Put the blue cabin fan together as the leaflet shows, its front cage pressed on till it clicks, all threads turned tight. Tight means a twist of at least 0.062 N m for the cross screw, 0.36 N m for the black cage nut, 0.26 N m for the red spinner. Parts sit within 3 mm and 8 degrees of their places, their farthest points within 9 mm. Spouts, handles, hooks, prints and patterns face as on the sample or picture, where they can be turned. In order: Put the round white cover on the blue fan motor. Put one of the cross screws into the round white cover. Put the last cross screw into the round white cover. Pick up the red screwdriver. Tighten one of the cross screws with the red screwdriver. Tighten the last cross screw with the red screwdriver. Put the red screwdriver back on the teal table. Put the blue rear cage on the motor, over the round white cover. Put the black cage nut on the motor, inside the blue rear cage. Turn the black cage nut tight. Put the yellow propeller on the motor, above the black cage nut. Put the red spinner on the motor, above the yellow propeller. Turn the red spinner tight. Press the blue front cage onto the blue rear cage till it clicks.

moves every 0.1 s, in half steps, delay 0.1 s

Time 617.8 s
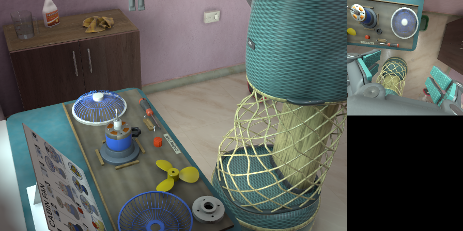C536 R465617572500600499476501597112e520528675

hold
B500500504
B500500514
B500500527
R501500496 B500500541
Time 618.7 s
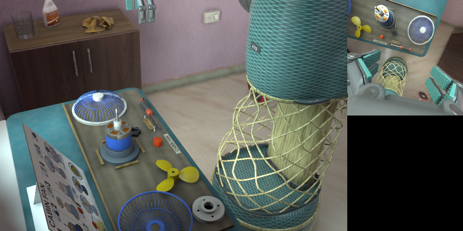C536 R474617542500600499458501591112e509528657

B500500576
B500500575
B500500571
B500500565
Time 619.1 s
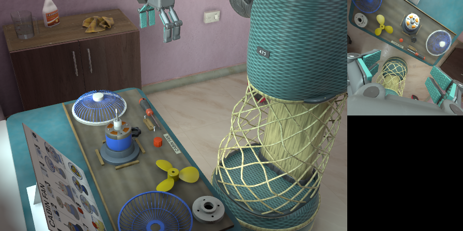C536 R493617507500600500437501578112e498528623

B500500557
B500500546
B500500533
R499498503 B500500519
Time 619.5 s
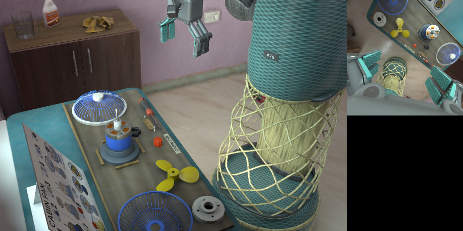C536 R507617490500600500427500569112e497528608

hold
R498500505
R499500503
hold
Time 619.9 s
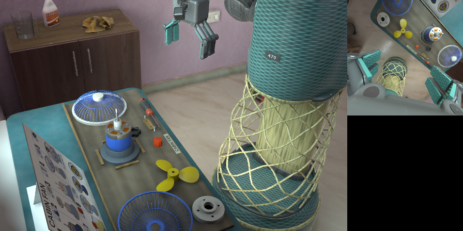C536 R509617489500600499426501567112e496528604

hold
hold
hold
E495500
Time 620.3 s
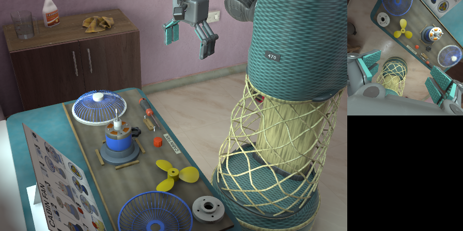C536 R509617488500600499426501567112e496528604

E474500
E442500
E411500
E393500
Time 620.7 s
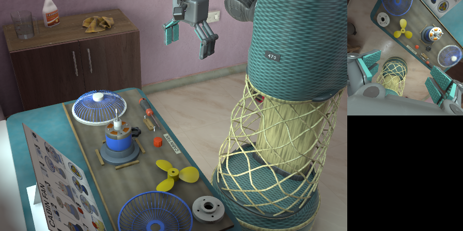C536 R509617489500600499426501567112e496528604

E394500
E415500
hold
hold
